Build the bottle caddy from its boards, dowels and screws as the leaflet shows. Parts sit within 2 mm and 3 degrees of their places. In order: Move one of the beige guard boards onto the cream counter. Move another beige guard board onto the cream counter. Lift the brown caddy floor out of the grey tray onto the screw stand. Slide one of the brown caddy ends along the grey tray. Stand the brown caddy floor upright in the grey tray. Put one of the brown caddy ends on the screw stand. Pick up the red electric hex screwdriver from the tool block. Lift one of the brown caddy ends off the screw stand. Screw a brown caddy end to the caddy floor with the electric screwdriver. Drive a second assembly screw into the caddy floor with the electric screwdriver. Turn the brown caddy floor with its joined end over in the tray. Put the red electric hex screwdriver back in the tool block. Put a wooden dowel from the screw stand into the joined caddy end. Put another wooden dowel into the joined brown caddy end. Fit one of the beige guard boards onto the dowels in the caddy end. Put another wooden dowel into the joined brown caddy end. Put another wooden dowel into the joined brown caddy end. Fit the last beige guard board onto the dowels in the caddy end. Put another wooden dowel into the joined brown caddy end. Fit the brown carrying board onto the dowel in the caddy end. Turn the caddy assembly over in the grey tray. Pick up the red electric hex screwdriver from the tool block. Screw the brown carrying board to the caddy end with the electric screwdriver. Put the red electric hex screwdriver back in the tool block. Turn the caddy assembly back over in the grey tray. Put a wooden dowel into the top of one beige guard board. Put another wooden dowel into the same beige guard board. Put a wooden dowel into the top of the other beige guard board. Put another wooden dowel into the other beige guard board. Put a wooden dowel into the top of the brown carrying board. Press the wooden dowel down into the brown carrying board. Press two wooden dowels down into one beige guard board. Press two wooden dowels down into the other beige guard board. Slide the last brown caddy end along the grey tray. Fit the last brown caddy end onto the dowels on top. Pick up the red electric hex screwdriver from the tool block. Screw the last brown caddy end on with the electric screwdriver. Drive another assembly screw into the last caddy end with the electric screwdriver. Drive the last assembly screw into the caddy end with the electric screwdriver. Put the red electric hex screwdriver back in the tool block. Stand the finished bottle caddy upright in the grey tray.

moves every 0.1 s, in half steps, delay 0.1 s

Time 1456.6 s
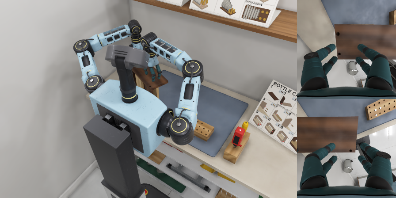C545 R491729529500600501551501414056t519466631i519538632m481537632r481467631e539683469 L471733571502600500551499414050t519533631i519467631m481468632r481533631e401692540

L494474512
R502502500 L498490506
hold
hold
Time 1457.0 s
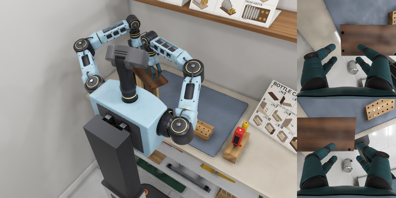C545 R492728529500600500551500414051t519466631i519533631m481534631r481467631e539682469 L470728574502600500551499414050t519533631i519467631m481467632r481533631e402690540

hold
hold
hold
hold
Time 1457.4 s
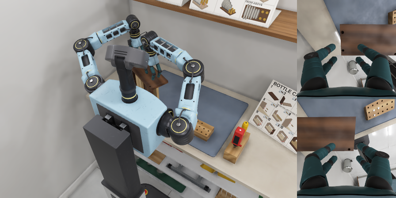C545 R492728529500600500551500414051t519466631i519533631m481534631r481467631e539682469 L470728574501600500551499414050t519533631i519467631m481467632r481533631e402690540

R500504498 L500504498
hold
hold
hold
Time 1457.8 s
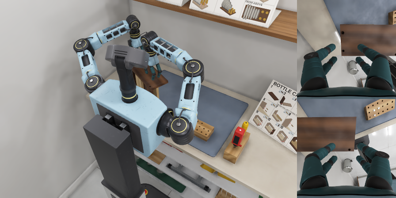C545 R492729529500600500551500414051t519466631i519533631m481534631r481467631e539682469 L470728574501600500551499414050t519533631i519467631m481467632r481533631e402690541

R514504486500512500500t500497500i500503500m500502500r500497500
R528506476500526500500
R544508466500542500500t500498500
R556510458500552500500
R566512450500560500500m500501500
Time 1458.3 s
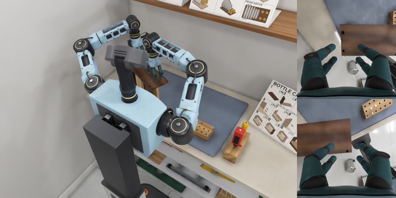C545 R495730526500600500540500408055t519464631i519535631m481535631r481465631e544682467 L470729574502600500551499414050t519533631i519467631m481467632r481533631e402690541

R572514445500566500500
R576516441500572500500
R578516439498574502500
R580516439498576502500e568492440
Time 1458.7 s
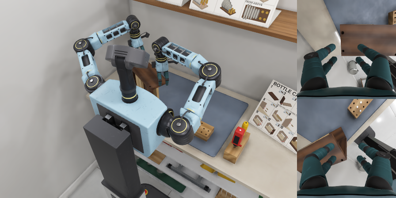C545 R507732518500600501503501400056t519464631i519536631m481536631r481465631e557681460 L470729574501600500551499414050t519533631i519467631m481467632r481533631e402690540

R582516439498576500500
R582516439498578500500
R582516439498578500500
R580516439498576500500
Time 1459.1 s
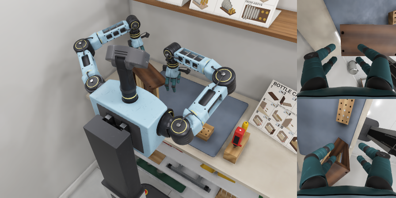C545 R521735508500600501459501409056t519464631i519536631m481536631r481464631e569680448 L470729574501600500551499414050t519533631i519467631m481467632r481533631e402690540

R580516439498576500500
R580516439498576500500
R582516439498576500500
R582516439498576500500
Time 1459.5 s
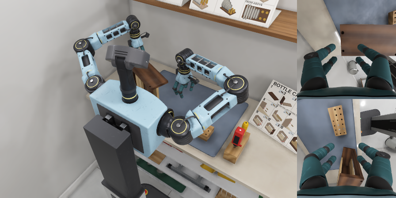C545 R534738499500600501423501436056t519464631i519536631m481536631r481464631e578681435 L470729574502600500551499414050t519533631i519467631m481467632r481533631e402690540

R582516439498576500500
R582516439500576500500
R580516439500576500500
R580516439498576500500
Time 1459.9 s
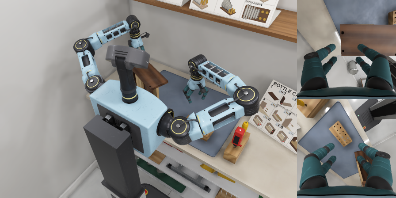C545 R548741489500600501403500476056t519464631i519536631m481536631r481464631e584683421 L470729574501600500551499414050t519533631i519467631m481467632r481533631e402690540

R580516439498576500500
R580516439498576500500e505514422
R580516439498576500500e503520422
R580516439498576498500e499520426
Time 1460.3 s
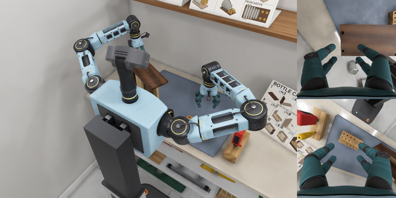C545 R562743479499600501402499521056t519464631i519536631m481536631r481464631e587687406 L470729574501600500551499414050t519533631i519467631m481467632r481533631e402690540

R580516439498576498500
R580516441500576498500
R578516441500576500500
R578516441500576500500
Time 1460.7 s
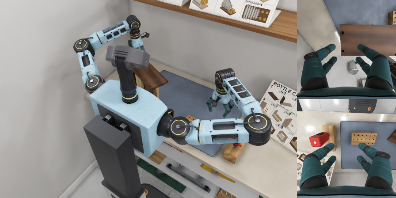C545 R576746469500600500421499562056t519464631i519536631m481536631r481464631e587691393 L470729574501600500551499414050t519533631i519467631m481467632r481533631e402690540

R576514443498572500500
R570514447498566498500
R562512454498560498500
R550510460498550498500
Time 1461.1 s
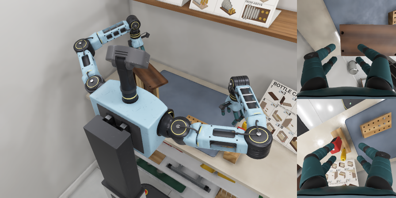C545 R589749460499600500455499589056t519464631i519536631m481536631r481464631e584696383 L470728574501600500551499414050t519533631i519467631m481467632r481533631e402690540

R542508466500542498500
R532506474500532498500
R522504480500524500500
R512502488
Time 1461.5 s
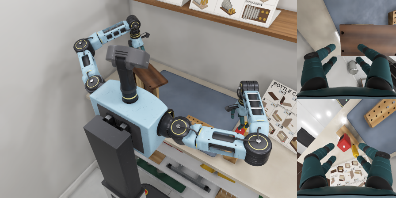C545 R597751454500600500480499598056t519464631i519536631m481536631r481464631e583698378 L470729574501600500551499414050t519533631i519467631m481467632r481533631e402690540

hold
hold
hold
hold
hold
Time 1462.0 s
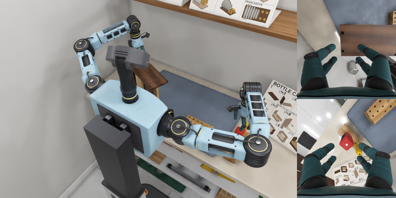C545 R599751452499600500486500599056t519464631i519536631m481536631r481464631e583699377 L470729574501600500551499414050t519533631i519467631m481467632r481533631e402690540

R498498500
R496496500
hold
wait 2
R498498498 L498498498
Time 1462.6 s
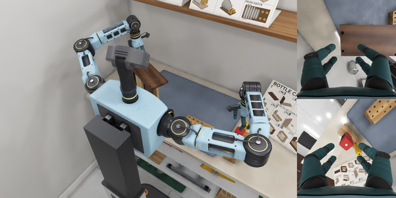C545 R599751453500600500486500599056t519464631i519536631m481536631r481464631e583698377 L470729574501600500551500414050t519533631i519467631m481467632r481533631e402690540

R498490498e502488504 L498490498e504486500
R498474498e502472504 L498474498e504470500
R498456498e502456504 L498456498e504456500
R498442498e502448504 L498440498e506448502
R498436498e502444504 L498436498e506444502
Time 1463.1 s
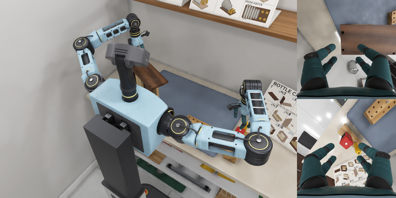C545 R599747453499600500486500599056t519464631i519536631m481536631r481464631e583695377 L470725574501600500551500414050t519533631i519467631m481467632r481533631e402686540

R498438498e502442504 L498440498e506442502
R498444498e502442504 L498446498e504444502
R498454498e502444504 L498456498e502446502
R498472498e502460504 L498472498e504462502
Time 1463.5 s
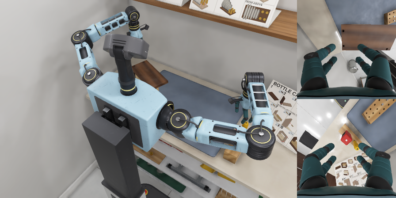C545 R599737453500600500486500599056t519464631i519536631m481536631r481464631e583685377 L470714574501600500551500414050t519533631i519467631m481467632r481533631e402677540

hold
hold
hold
hold
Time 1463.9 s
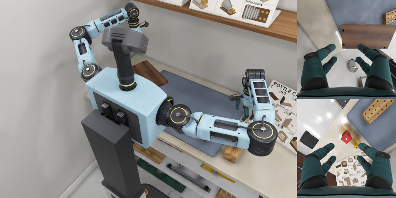C545 R599733453500600500486500599056t519464631i519536631m481536631r481464631e583681377 L470711574501600500551500414050t519533631i519467631m481467632r481533631e402672540

R498518498
R498540500
R498564500500502498500
R500576500 L498498498
